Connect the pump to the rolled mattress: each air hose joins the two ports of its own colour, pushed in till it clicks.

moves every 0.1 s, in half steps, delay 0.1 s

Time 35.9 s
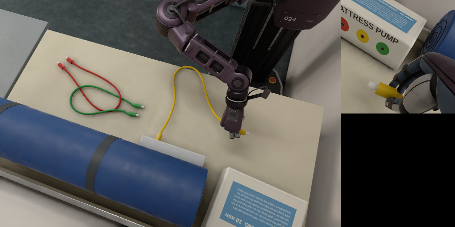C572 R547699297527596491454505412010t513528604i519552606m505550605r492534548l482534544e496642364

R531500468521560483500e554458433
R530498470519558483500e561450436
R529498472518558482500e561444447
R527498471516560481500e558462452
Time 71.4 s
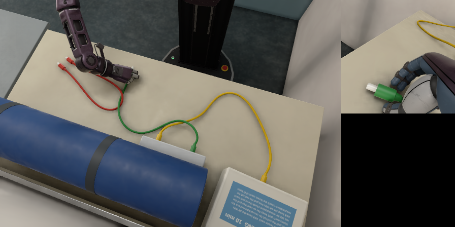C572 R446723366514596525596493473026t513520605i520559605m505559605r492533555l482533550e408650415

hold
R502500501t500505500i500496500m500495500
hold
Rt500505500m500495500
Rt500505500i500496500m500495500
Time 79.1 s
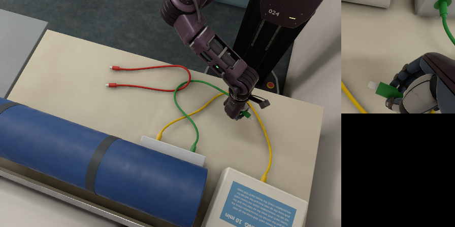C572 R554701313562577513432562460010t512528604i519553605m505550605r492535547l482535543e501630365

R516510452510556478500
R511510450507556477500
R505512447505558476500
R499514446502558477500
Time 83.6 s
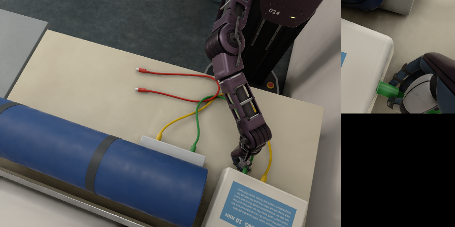C572 R552711268539569440441569541009t511530604i521554606m504550605r492536547l482535542e532645345

R500496487506502516500
Re518512495
hold
hold
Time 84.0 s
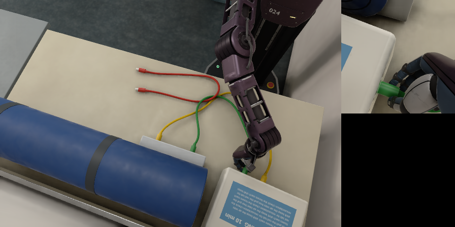C572 R552711267534574442437564544009t511531603i521554606m504551605r492536547l482535542e536646344

hold
R502498496
R505498504e483498503
R506498505499498502500t504516494i498489496m501491496r500500501l500500501e483502503
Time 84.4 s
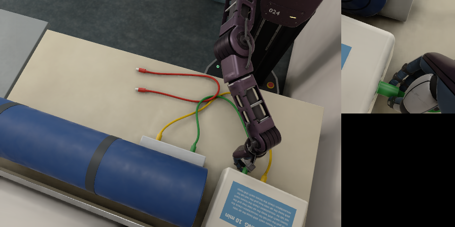C572 R553711268534574442436564543009t511531603i521554606m504551605r492536547l482535542e534645344

Rt502501499i498498499m501501499r500498503l500499502e489506504
Rt501491501i499503499m501507500r500498507l501498505
Rt500489501i499504499m501508500l501498506
Rt500489501m500507500
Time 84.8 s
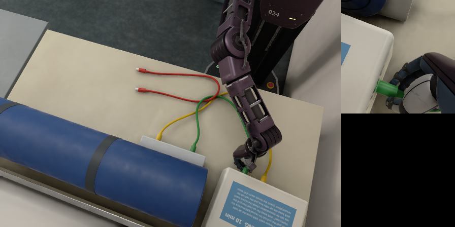C572 R553711268534574442436564543020t513524604i520558605m505556605r492534553l482533547e533646345

Rt500495500i500502500m500503500l500500503
Rt500499500r500500501
Ri500500501m500499500r500500501
Ri500499500
R500496504
R489480508500496500500e474494508
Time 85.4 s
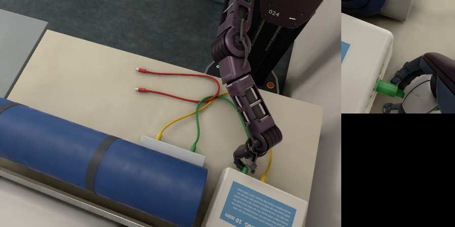C572 R553711268534574442436564543026t513520604i520559605m505559605r492534555l482533550e533646345

R478462514501490503500e463480513
R471448515507478514500e479462508
R470444517514466527500e499454502
R459454531521450530500e485456508
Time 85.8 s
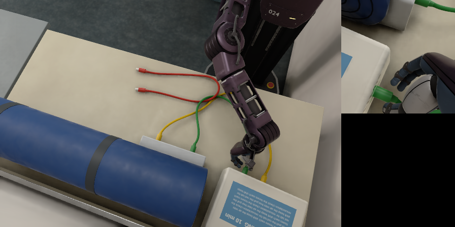C572 R548704271536577447428559538026t513520604i520558605m505559605r492534555l482533550e529640346

R440472551526438530500
R423488570527432526500
R414494579526428524500e420466546
R409496585525426523500e421456553
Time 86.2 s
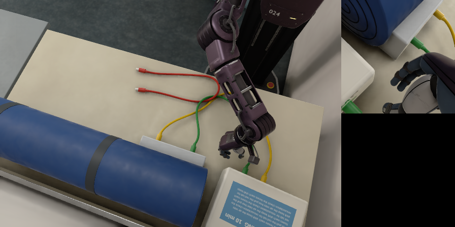C572 R536699282535591477408538510026t513520604i520558605m505559605r492534555l482533550e517633353

R408496587524426525500
R410498588520428527500
R409498590519428529500
R410498592516428532500e430472582
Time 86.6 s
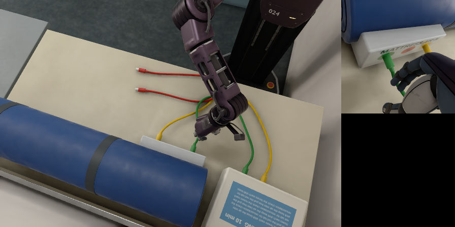C572 R517699300522597506408523468026t513520604i520558605m505559605r492534555l482533550e502625366

R410498592513430533500e436472587
R411500595508430535500e429492603
R410500597505430536500e421520624
R409500598501430536500e416554653
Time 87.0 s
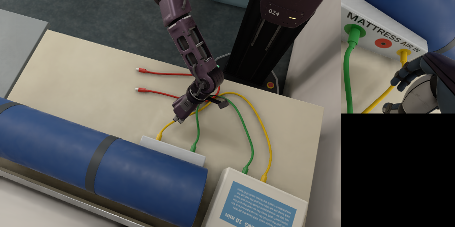C572 R497699319493598517431508429026t513520604i520558605m505559605r492534555l482533550e487624386

R408500600496432536500e428582676
R407502602492432536500e449594701
R406506599488436534500e481590703
R412516593485442531500e508574688
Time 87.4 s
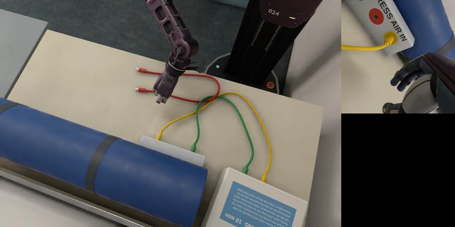C572 R478699338465593504471493405026t513520604i520558605m505559605r492534555l482533550e477640423

R420530584485448526500
R443542559489464519500
R466546535495480511500
R488532512498492504500
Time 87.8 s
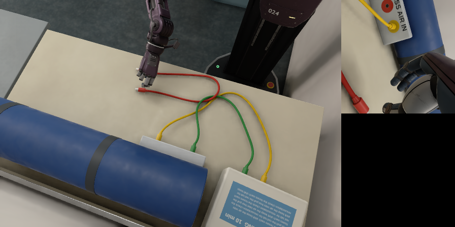C572 R463705352452586483503482402026t513520604i520558605m505559605r492534555l482533550e481648445

hold
hold
R503498499500500500500
hold
R501508494500498500500
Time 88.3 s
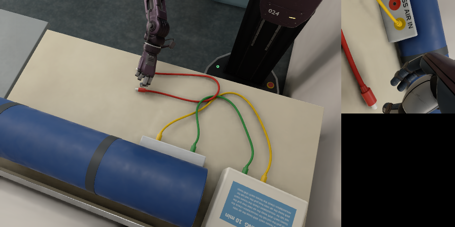C572 R462708353452586482505482402026t513520604i520558605m505559605r492534555l482533550e481649445

R497526483500496500500
R496544476500494500500
R497556479
R499556488503498499500
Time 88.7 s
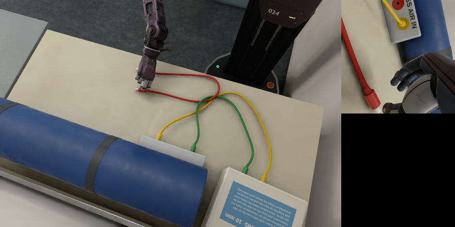C572 R462714349452586480508482402026t513520604i520558605m505559605r492534555l482533550e479648439

R500544496
R501526498500500500500
R503512499
hold
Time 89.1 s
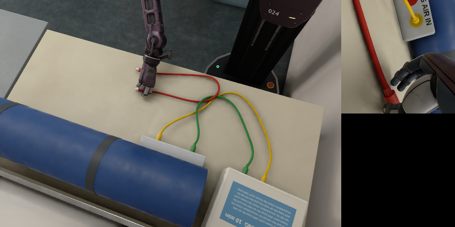C572 R461722348453586480509482402026t512520604i520558605m505559605r492534555l482533550e478650435

hold
Rt501504500i500496500m500495500
hold
Rt501504500i500496500
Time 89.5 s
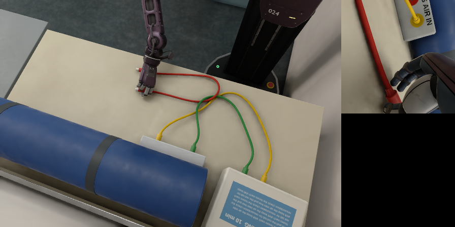C572 R461722348453586480509482402020t512522604i520556605m505555605r492534555l482533550e478650435

Rt501504500i500495500m500495500
Rt500504500m500495500
Rt500504500i500495500m500495500
Rt500499500i500495500m500501500
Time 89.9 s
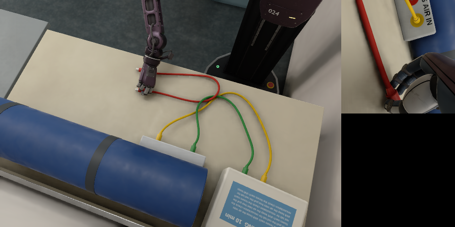C572 R461722348453586480509482402013t512525605i520552605m505551606r492534555l482533550e478650435

Rt501505499i499498499m500498499
Rt502514496i499495498m500494497r500500498l500500498
Rt503521493i498492497m499490496
Rt502516495i499493498m500493497r500500497l501500498
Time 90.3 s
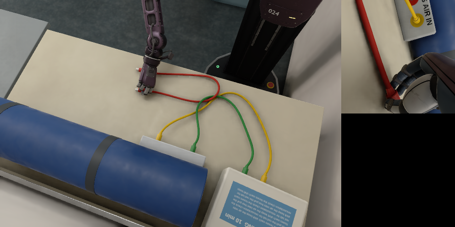C572 R461722348453586480509482402011t513527604i520551605m505551605r492534554l482533549e478650435

Ri499492497m500492497l501501498
Rt501515495m500492497r500500498
Rr500500498l500500498
Rt501517494r500500498l500500498
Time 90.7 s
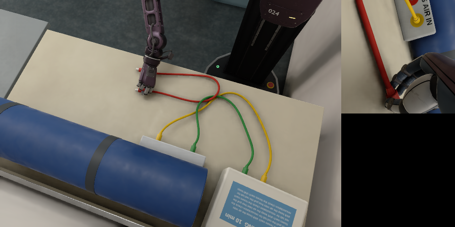C572 R461722348453586480509482402011t513527604i521550605m505550605r492534551l483534547e478650435

R503496499m499491496r500500498
R503478499t502518493i498491497r500500498l500500498
R502456501r500500498
R502434501t502519493m500490496r500501498l500501498
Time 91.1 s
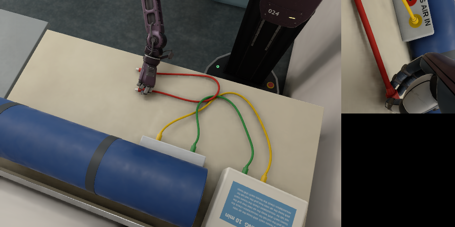C572 R461719348453586480508482402010t513527604i520550605m505550605r492534549l482533544e478649437

R503420499500496500500
R505412498500488500500t502519493i498490497
R510412498500480500500t502520492m499489495r500501499l500501499
R512422497502472501500t502521492
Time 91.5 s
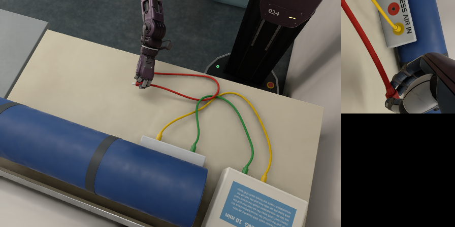C572 R462702348454586477515482403010t513527604i520550605m506550605r492535548l482535543e481648444

R514440498500470500500i498489496
R510464498500478500500t502523491m499488494r499501500
Ri498488495
hold
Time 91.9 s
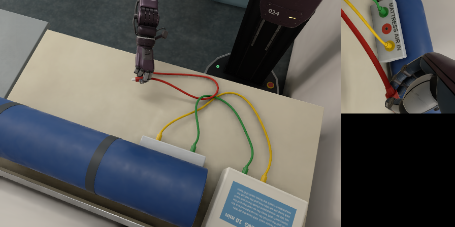C572 R464694348458586471529482406010t513527604i521550606m505550605r491536547l482535542e482648447

hold
hold
hold
R504500497
hold
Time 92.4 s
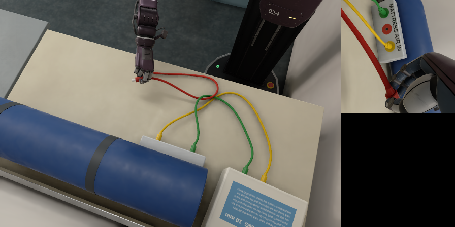C572 R464694348458586471529482406009t512527604i521549605m505549605r491536547l482535542e481648447

hold
hold
B500500501
B500501510
R503500499 B500503526
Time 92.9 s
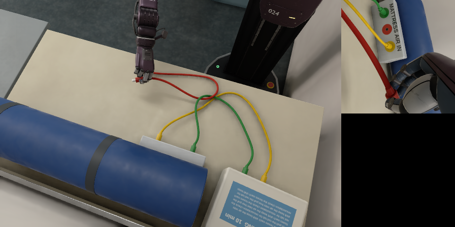C572 R464694347458586471529482406009t512527604i521549605m505549605r491536547l482535542e481648445

B501505543
B501507556
B501508563
B501508565
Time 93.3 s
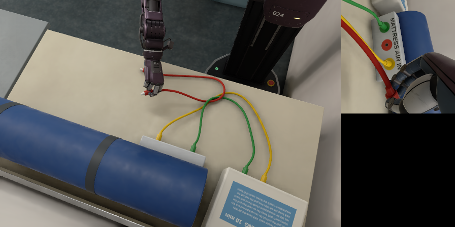C572 R477694328463586466542482411009t512527604i521549605m505550605r491536547l482535542e481648426

B501507561
B500506551
B500505536
B500502517
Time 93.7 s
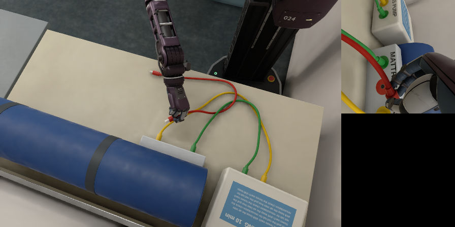C572 R497694307469586460556483419009t512527604i521549605m505550605r491536547l482535542e484648406

hold
hold
hold
hold
